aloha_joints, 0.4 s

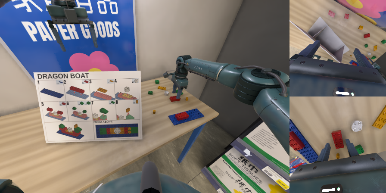R joints 95 16 -105 44 -77 85 -77, 628 -178 50, 0 -1 -100, 97 24 -1, 50. L joints 128 25 -113 43 116 -112 56, 551 291 342, 0 1 -100, 65 -76 -1, 110. Torso joints 284. Base. Head 3 38. Camera 115 4 424, 79 3 -62, 4 -100 0
[2.235, 0.444, -1.964, 0.742, 2.031, -1.958, 0.971, 1.00, 1.663, 0.273, -1.828, 0.762, -1.346, 1.483, -1.340, 0.45, 0.284, 0.000, 0.000, 0.000, 0.044, 0.664]

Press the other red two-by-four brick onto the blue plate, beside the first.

[2.235, 0.444, -1.964, 0.744, 2.031, -1.958, 0.972, 1.00, 1.622, 0.249, -1.832, 0.726, -1.355, 1.451, -1.350, 0.41, 0.284, 0.000, 0.000, 0.000, 0.044, 0.664]
